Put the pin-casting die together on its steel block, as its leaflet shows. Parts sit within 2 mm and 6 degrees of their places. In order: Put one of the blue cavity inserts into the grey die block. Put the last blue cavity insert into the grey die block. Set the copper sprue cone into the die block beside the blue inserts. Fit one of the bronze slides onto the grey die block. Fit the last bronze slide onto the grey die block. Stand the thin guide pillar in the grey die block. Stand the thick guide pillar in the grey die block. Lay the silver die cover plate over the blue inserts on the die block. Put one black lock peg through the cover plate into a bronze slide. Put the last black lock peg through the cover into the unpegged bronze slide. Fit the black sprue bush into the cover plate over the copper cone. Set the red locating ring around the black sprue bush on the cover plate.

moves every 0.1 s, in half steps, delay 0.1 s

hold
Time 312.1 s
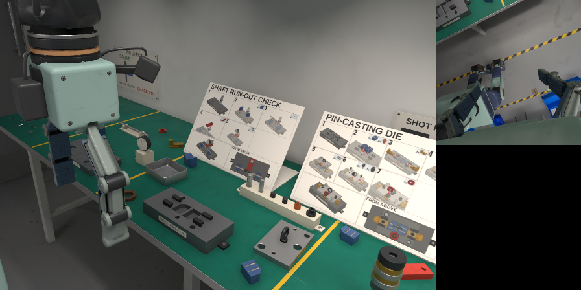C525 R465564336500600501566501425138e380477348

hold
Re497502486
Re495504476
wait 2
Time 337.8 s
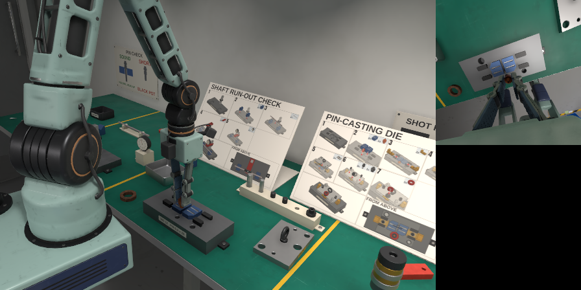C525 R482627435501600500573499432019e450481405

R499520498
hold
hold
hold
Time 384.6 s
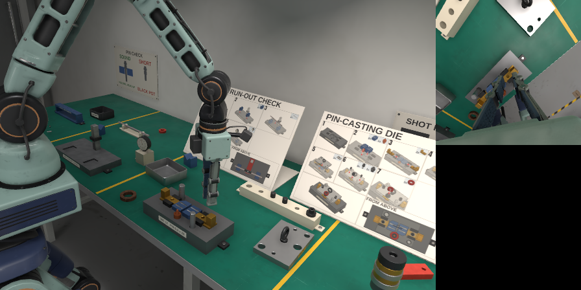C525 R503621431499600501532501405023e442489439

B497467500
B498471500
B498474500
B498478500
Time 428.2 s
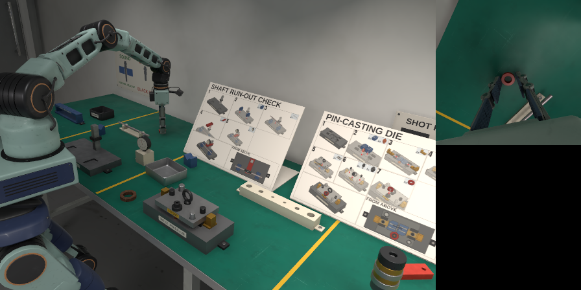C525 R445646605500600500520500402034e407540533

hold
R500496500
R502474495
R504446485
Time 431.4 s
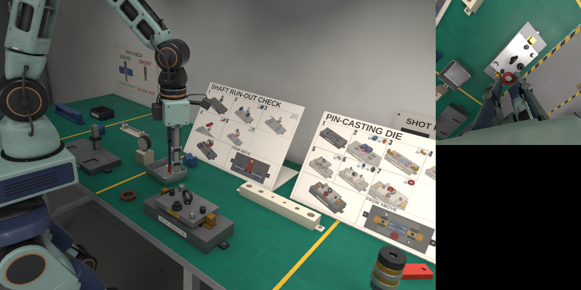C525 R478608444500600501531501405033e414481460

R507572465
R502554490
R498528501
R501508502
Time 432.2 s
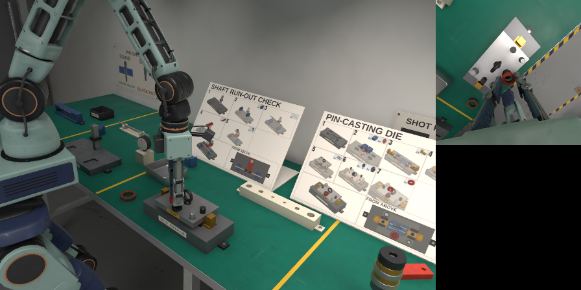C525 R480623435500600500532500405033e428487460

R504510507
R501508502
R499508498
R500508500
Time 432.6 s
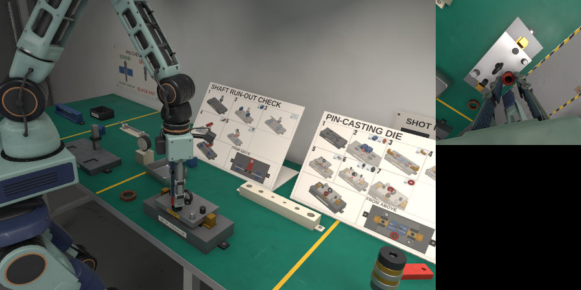C525 R481625436500600500532500405033e429488461

hold
hold
hold
R500508500
R500514500
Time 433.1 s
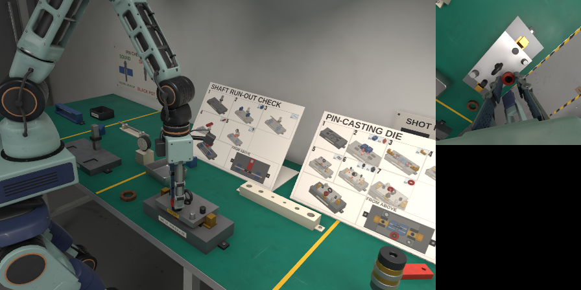C525 R481626436500600500532500405033e430488461

R500510500
hold
hold
R500506500500500500518
hold
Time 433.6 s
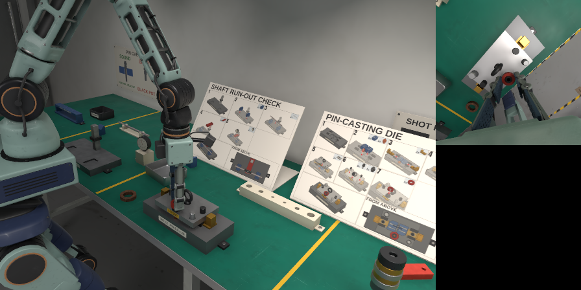C525 R481627436500600500532500405033e431489461

hold
hold
hold
hold
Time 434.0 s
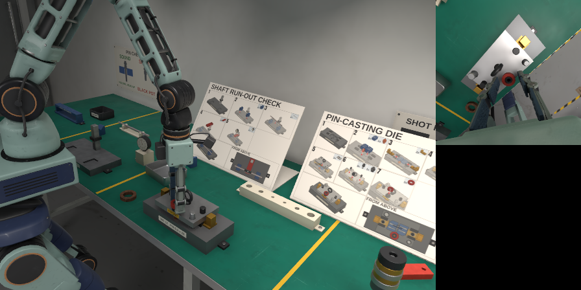C525 R481628436500600500532500405051e432489461

R502490499
R500470500
R500448500
R500430500
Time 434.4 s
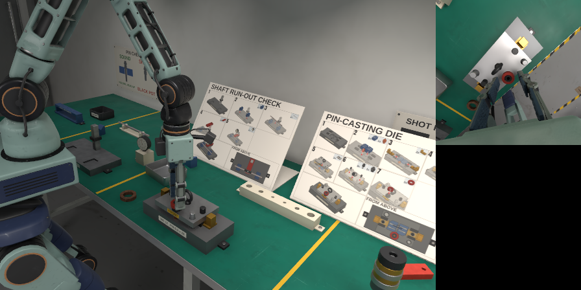C525 R481624436500600500532500405051e430488461

R499422498
R500420500
R500430500
R500444500
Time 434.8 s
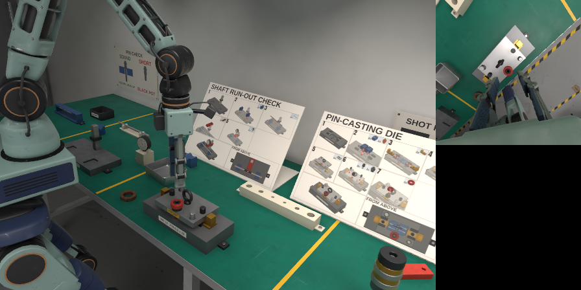C525 R481607436501600500532500405051e417482459

R499464498
R500484500
hold
hold
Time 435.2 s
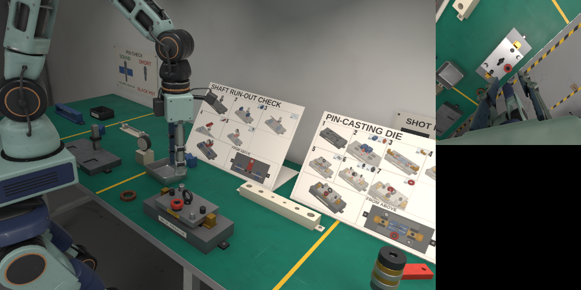C525 R481600436500600500532500405051e412480457

hold
hold
hold
hold
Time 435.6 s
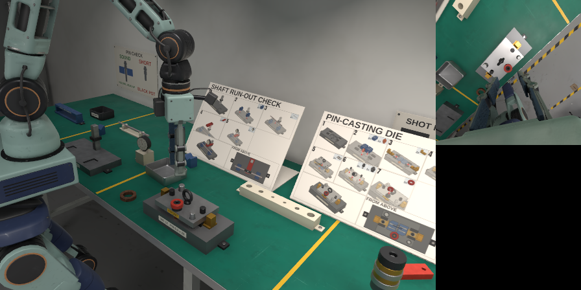C525 R481600436500600500532500405051e412480457

hold
hold
hold
hold
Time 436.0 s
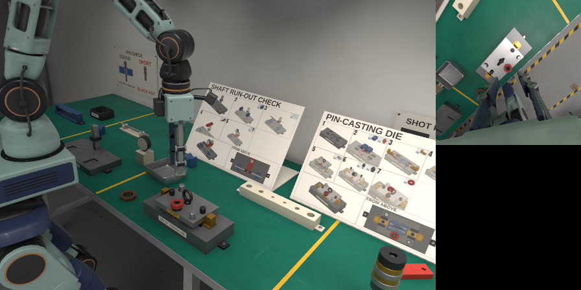C525 R481601436500600500532500405051e412480457

done
